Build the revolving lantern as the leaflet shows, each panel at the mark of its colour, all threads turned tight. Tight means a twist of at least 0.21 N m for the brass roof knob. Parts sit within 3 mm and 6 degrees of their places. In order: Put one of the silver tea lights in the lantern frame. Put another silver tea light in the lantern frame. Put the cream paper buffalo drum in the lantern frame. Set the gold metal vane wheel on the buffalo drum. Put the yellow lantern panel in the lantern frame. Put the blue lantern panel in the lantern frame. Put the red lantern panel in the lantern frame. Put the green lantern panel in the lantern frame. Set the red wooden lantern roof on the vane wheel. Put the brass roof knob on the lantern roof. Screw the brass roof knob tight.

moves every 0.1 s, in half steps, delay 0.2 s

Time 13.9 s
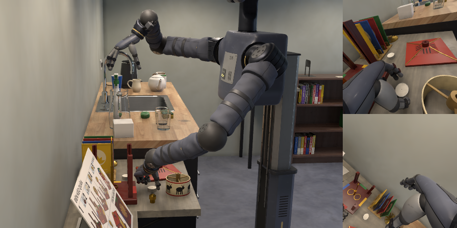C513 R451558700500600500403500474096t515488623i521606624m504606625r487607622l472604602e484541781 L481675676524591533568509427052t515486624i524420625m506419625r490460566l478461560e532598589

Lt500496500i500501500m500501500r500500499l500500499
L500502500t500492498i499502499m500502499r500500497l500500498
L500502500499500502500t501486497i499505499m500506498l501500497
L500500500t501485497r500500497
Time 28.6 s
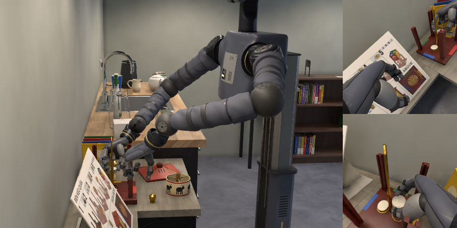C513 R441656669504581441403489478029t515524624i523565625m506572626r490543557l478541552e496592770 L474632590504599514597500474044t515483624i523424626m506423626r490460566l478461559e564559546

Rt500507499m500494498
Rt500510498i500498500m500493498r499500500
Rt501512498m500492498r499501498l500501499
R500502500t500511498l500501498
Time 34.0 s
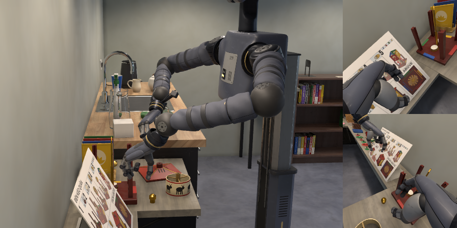C513 R485630674525591466429493430031t515523624i524570625m506570625r490540566l478539560e493568786 L474632590504599514597500474044t515483624i523424626m506423626r490460566l478461559e564559546

R571572505509472503500
R558568504508476501500
R546560502508480501500
R529546502506484502500
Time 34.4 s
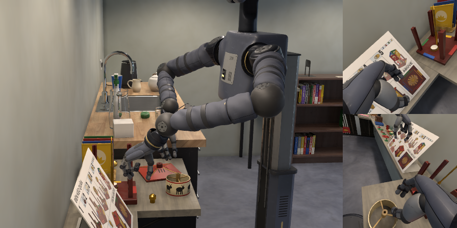C513 R501646675529593478445497417031t515523624i524570625m506570625r490540566l478539560e493574783 L474632590504599514597500474044t515483624i523424626m506423626r490460566l478461559e564559546

R516532502504490501500
R504516501
hold
hold
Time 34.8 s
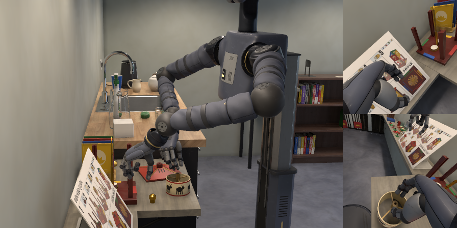C513 R507655676530594484453500412031t515523624i524570625m506570625r490540566l478539560e493578779 L474632590503599514597500474044t515483624i523424626m506423626r490460566l478461559e564559546

hold
R500514500
R501528498
R501526498
R500516500
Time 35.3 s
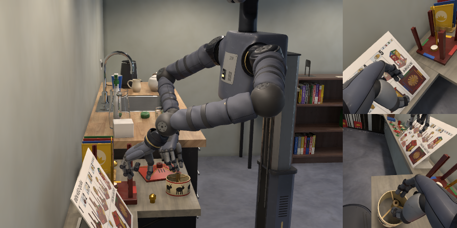C513 R507657676530594484453500412031t515523624i524570625m506570625r490540566l478539560e493579778 L474632590503599514597500474044t515483624i523424626m506423626r490460566l478461559e564559546

R499516502
R500520500t500504500i500496500m500496500
R500518500t500512500i500488500m500488500
R500512500m500488500
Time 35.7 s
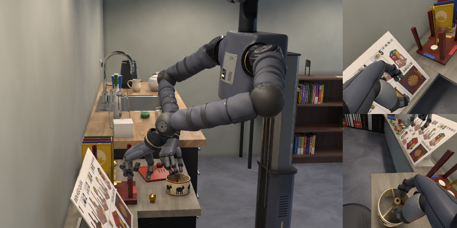C513 R507661676530594484453500412031t515524624i524570625m506570625r490540566l478539560e494582777 L474632590504599514597500474044t515483624i523424626m506423626r490460566l478461559e564559546

Rt500502500i499499500m500499500
R500502500t501507498i499497499m500497498r500500499l500500498
Rt501515494i498493497m500494496r500500497l501500497
Rt502520493i499489497m500490496
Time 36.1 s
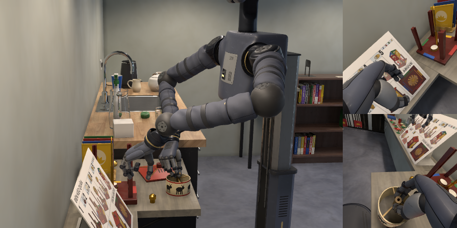C513 R507663675530594484453500412014t515532624i524561626m506561625r490540566l478539560e494583777 L474632590504599514597500474044t515483624i523424626m506423626r490460566l478461559e564559546

Ri499490496r500500497l501501497
Rt501514495i499492497m499492497r500500497
Rt501511496i498494498m499493497l501501498
Rr500500497l500500498
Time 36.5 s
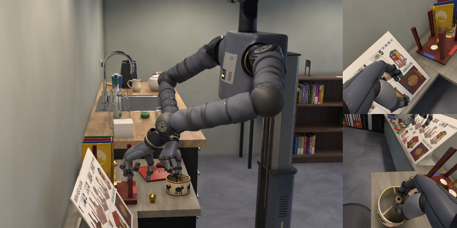C513 R507663675530594484453500412009t515535623i524559625m506560625r490540562l479539556e494584777 L474632590504599514597500474044t515483624i523424626m506423626r490460566l478461559e564559546

R499496502l500500498
R496478501r500501497l500500498
R488456498
R473430492t501511497m500494498r500501498l500501498e468444501
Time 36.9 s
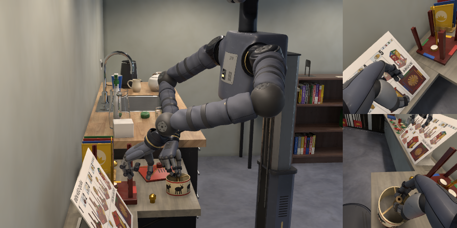C513 R507663676530594484453500412009t515535623i523559625m506560624r490540559l479540553e494583777 L474632590504599514597500474044t515483624i523424626m506423626r490460566l478461559e564559546

R457412491e458426498
R445406488t501512496m500493497r499501499
R441410487t501511496m500494497l500501499
R438410488500504500500r500501499
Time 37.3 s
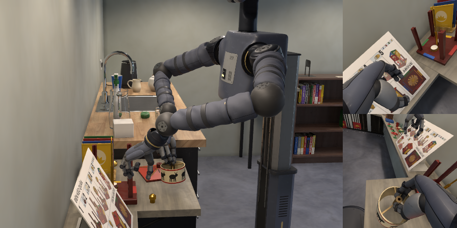C513 R500647674530594484453500412009t516535623i523559625m506560625r490541557l478541551e489573777 L474632590503599513597500474044t515483624i523424626m506423626r490460566l478461559e564559546

R436412487500510500500t500511497r500502499
R435412487500516500500e485436499
R432414488500520500500
R428418487500522500500
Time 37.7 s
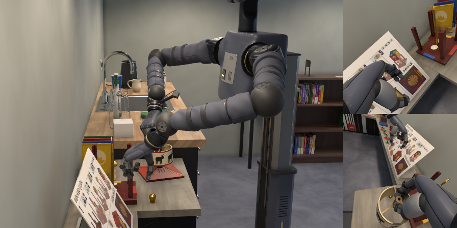C513 R486628671529594483449500414009t516535623i523559625m506560625r490543556l478542551e483557777 L474632590504599514597500474044t515483624i523424626m506423626r490460566l478461559e564559546

R426420486500522500500
R423424484500522500500
R421428484499522502500e489460483
R415436482499522502500e489464479
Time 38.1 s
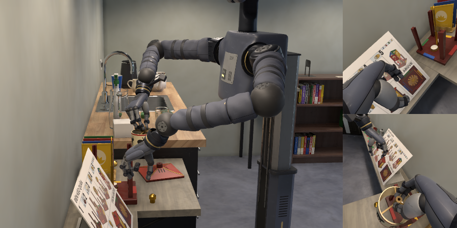C513 R470610668526594478435500424009t516535624i523559625m506560625r490543556l478542551e481547776 L474632590503599514597500474044t515483624i523424626m506423626r490460566l478461559e564559546

R411450482500520500500e486472474
R416480484500518500500
R425512485499518502500
R448550492501518503500t500512496m500493497
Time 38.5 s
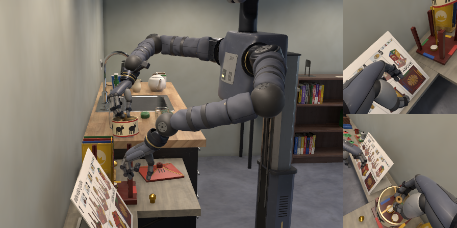C513 R452598664522594474424500435009t516535624i523559625m506560625r490543556l478542551e478539771 L474632590504599513597500474044t515483624i523424626m506423626r490460566l478461559e564559546

R472568496499516502500
R490562498500512500500t500514495i499492498
R498540499500508500500t500512496i499494498
R500518500t500511496m500494497e499504497
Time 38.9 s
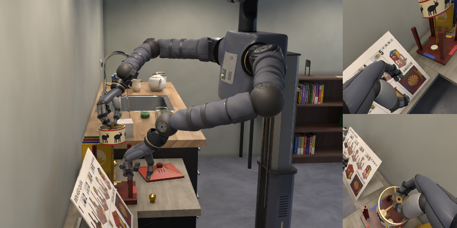C513 R442608662518594472417499444009t515535624i523559625m506560625r490543556l478542551e476544766 L474632590504599514597500474044t515483624i523424626m506423626r490460566l478461559e564559546

R500506500499502502500 Le498494499
hold
hold
hold
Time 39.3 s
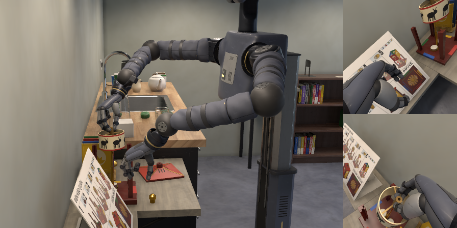C513 R442612662517594471415499447009t515535623i523559625m506560625r490543556l478542551e475546765 L474632590503599514597500474044t515483624i523424626m506423626r490460566l478461559e564559546

hold
R502500501502500505500
R502502501505500510500
R503504499
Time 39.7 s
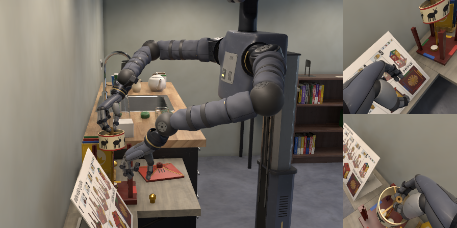C513 R441612662517594471415499447009t515535623i523559625m506560625r490543556l478542551e475546765 L474632590503599514597500474044t515483624i523424626m506423626r490460566l478461559e564558546

R503504499
R500506500
R499508502
R500510500
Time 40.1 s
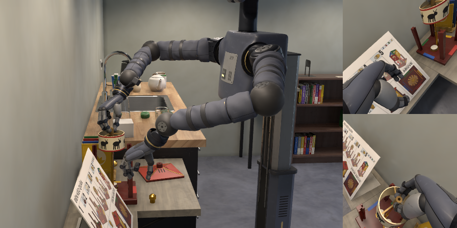C513 R442613662513596473416496446009t515535623i523559625m506560625r490543556l478542551e475547764 L474632590503599514597500474044t515483624i523424626m506423626r490460566l478461559e564558546

R502512501
R502510501
R500506500
hold
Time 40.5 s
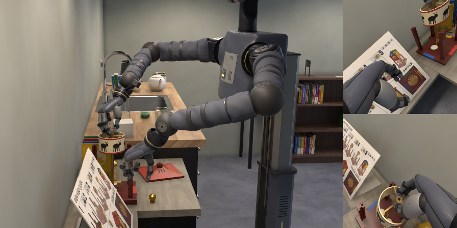C513 R442615662513595473416496446009t515535623i523559625m506560625r490543556l478542551e475548764 L474632590504599514597500474044t515483624i523424626m506423626r490460566l478461559e564558546

R500502500
hold
hold
R500508500
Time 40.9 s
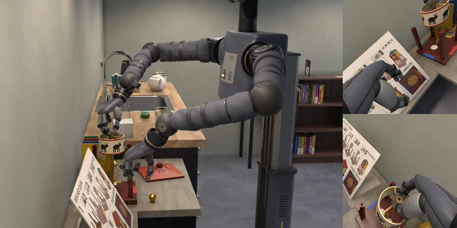C513 R442616662513595473416496447009t515535623i523559625m506560625r490543556l478542551e475549764 L474632590504599514597500474044t515483624i523424626m506423626r490460566l478461559e564558546

R500522500
R502544501
R500564500
R500574500
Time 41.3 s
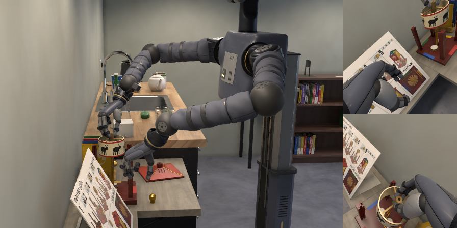C513 R442619662513595473416496446009t515535623i523559625m506560625r490543556l478542551e475550764 L474632590503599514597500474044t515483624i523424626m506423626r490460566l478461559e564558546

R500576500e503542486
R502566501e503536486
R502554501
R500538500
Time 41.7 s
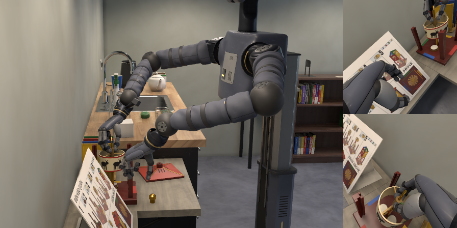C513 R442635662513596473416496446009t515535623i523559625m506560625r490543556l478542551e476559761 L474632590504599513597500474044t515483624i523424626m506423626r490460566l478461559e564558546

R500526500t500508498i499496499m500495498
R499516502t500503499i500499499m500498499
R499512502t500499500i500501500m500501500
Rt500498500i500502500m500502500
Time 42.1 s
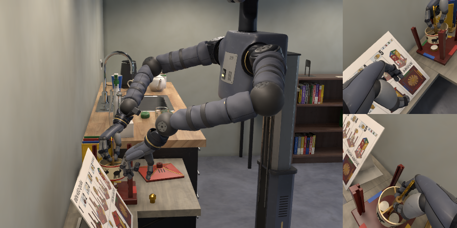C513 R442643662513595473416496446010t515535624i523559625m506560625r490543556l478542551e477565759 L474632590503599514597500474044t515483624i523424626m506423626r490460566l478461559e564558546

Rt500497500i500503500m500504500
Rt500496500i500504500m500505500
Rt500494500i500506500m500506500r500498504l500499504
Rr500499503l500499503
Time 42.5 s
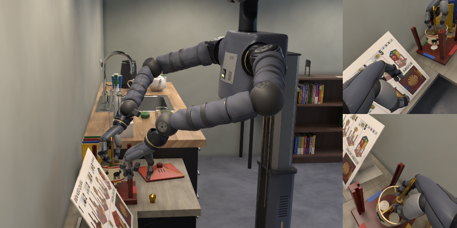C513 R442644662513595473416496446016t515532624i523562625m506563625r490543556l478542551e477566759 L474632590503599514597500474044t515483624i523424626m506423626r490460566l478461559e564558546

Ri500503500r500498506l501498505
Rt500498500l500500503
Rt500498501i500502501m501501501r500500504l500500503
R500486500t500497501m501502501r500500502l500500503
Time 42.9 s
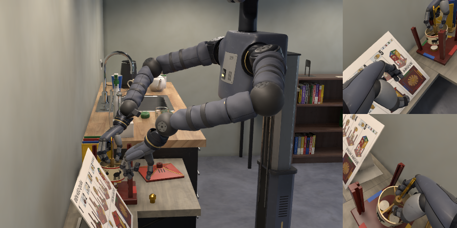C513 R442644662513595473416496446026t515527624i523568625m506568625r490541561l478540555e477566759 L474632590504599514597500474044t515483624i523424626m506423626r490460566l478461559e564558546

R500466500i500502500r500500502l500500502
R500438500m500501500r500500502
R503412499r500500502l501500501e492442516
R502402501r500499501e492432516
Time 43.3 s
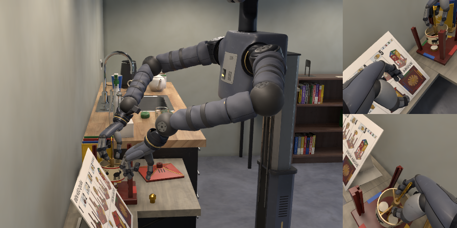C513 R442639662513596473416496447030t515524625i523570626m507570626r490541564l478540558e477564760 L474632590504599514597500474044t515483624i523424626m506423626r490460566l478461559e564558546

R501406504r500499501
R495422526l500499501
R487442559
R483468587
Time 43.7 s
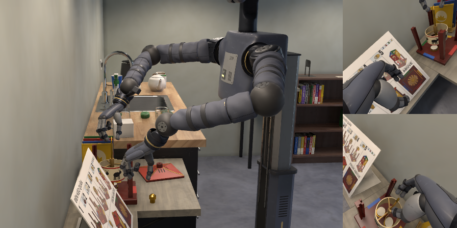C513 R442619663512596473416496447031t515524625i523570625m506570626r490540566l479540559e475552764 L474632590504599514597500474044t515483624i523424626m506423626r490460566l478461559e564558546

R479486603e539474574
R477500609
R478510607
R479520605
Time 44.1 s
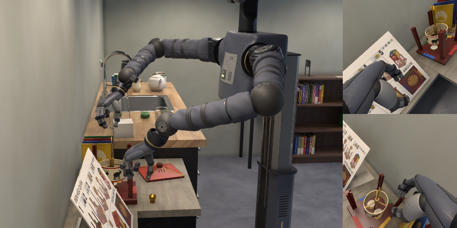C513 R438613682512596473416496447031t515524625i523570625m506570626r490540566l478539560e482545777 L474632590504599514597500474044t515483624i523424626m506423626r490460566l478461559e564558546

R479526605e542498549
R479534605
R477538602
R481546599
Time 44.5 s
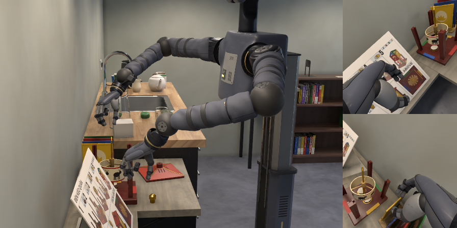C513 R433617705513595473415496447031t515524625i523570625m506570626r490540566l478539560e491544790 L474632590503599514597500474044t515483624i523424626m506423626r490460566l478461559e564558546

R479548597
R481556593503500503500
R483562587505500504500
R485570582507500505500
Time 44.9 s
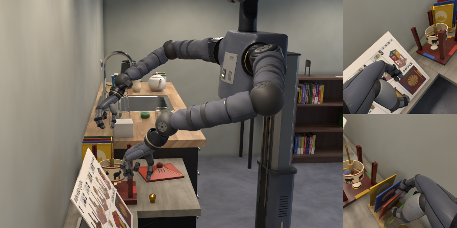C513 R428627726513595473415496447031t515524625i523570625m506570626r490540566l478539560e499548797 L474632590503599514597500474044t515483624i523424626m506423626r490460566l478461559e564558546

R485576575507500505500
R487584565507500505500
R488592555509500505500e492548482
R491594542509500503500e490552475
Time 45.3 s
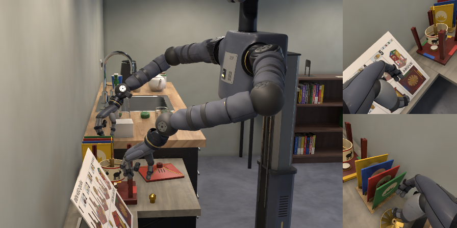C513 R425643744510597477415496447031t515524625i523570625m506570626r490540566l478539560e502556798 L474632590503599514597500474044t515483624i523424626m506423626r490460566l478461559e564558546

R494588528508500503500e491556471
R499572515505500504500e494548475
R500550506
R500526500
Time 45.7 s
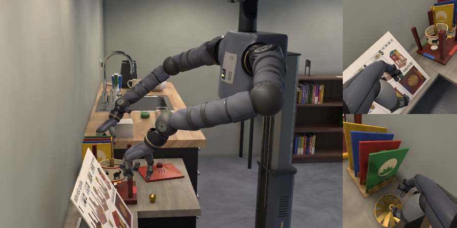C513 R423662752508598482415497447031t515524625i523570625m506570626r490540566l478539560e500568793 L474632590503599514597500474044t515483624i523424626m506423626r490460566l478461559e564558546

R500510500502500501500
R500500500
hold
hold
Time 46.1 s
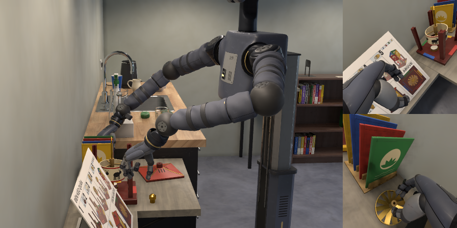C513 R423668752507598483415497447031t515524625i523570625m506570626r490540566l478539560e500573790 L474632590503599514597500474044t515483624i523424626m506423626r490460566l478461559e564558546

hold
R500516500
R500530500
R503526499
R500516500
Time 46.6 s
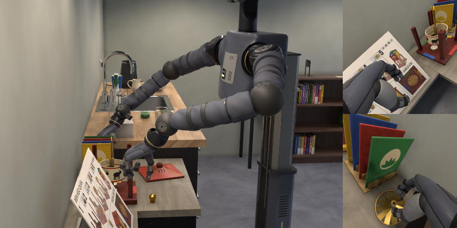C513 R423668752506598483415497447031t515524625i523570625m506570626r490540566l478539560e500574790 L474632590503599514597500474044t515483624i523424626m506423626r490460566l478461559e564558546

R500516500
R501520498t500505500i500496500m500495500
R500516500t500513500i500488500m500488500
R500512500i500488500
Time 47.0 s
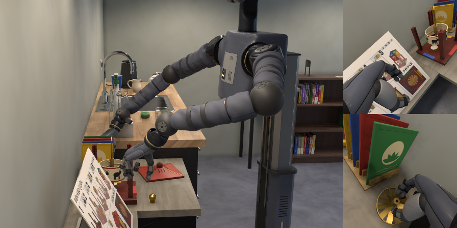C513 R423673752507598483415497447031t515524625i523570625m506570626r490540566l478539560e500578787 L474632590504599514597500474044t515483624i523424626m506423626r490460566l478461559e564558546

R500506500t501506498i500497499m500497498l501500499
R500502500t501512496i499495498m499495497r500500497l501500498
Rt502519493i498492497m499491496l501500497
Rt502519494i498490497r500500497
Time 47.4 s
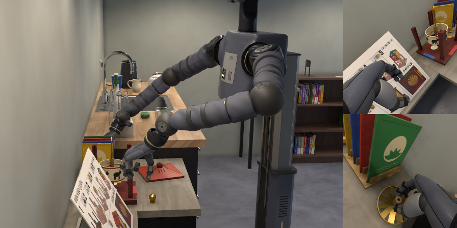C513 R423676752507598483415497447012t515534625i524560626m507560625r490540566l479539560e499580785 L474632590503599514597500474044t515483624i523424626m506423626r490460566l478461559e564558546

Rt502518493m500491496r500500497l501500497
Rm500491496r500500497
Rr500500497l500500498
Rr500500497l500500498
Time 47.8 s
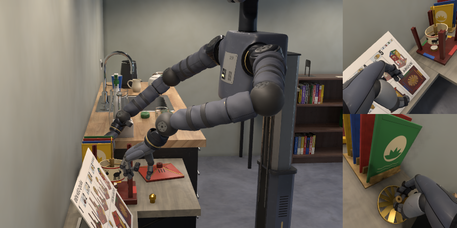C513 R423676752506598483415497447009t515536624i523560625m506559625r490540562l479539556e500580785 L474632590503599514597500474044t515483624i523424626m506423626r490460566l478461559e564558546

R500496500
R500478500t501518494i499490497r500501498l500501498
R500452500
R500422500
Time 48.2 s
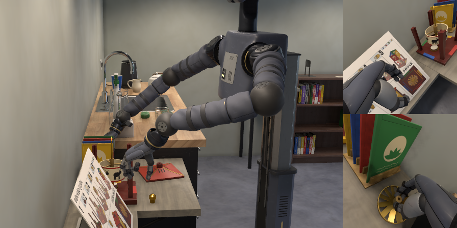C513 R423676752506598483415497447008t515536623i523560625m506559625r490540559l479539554e500580786 L474632590503599514597500474044t515483624i523424626m506423626r490460566l478461559e564558546

R501400498500498500500t501516494r499501498l500501499
R502392494500490500500t501515494i498491496
R504390489500482500500t501513495i498492497m500492497r500501499l500501499
R504392476500480500500m500493497r500502499l500501499e508444524
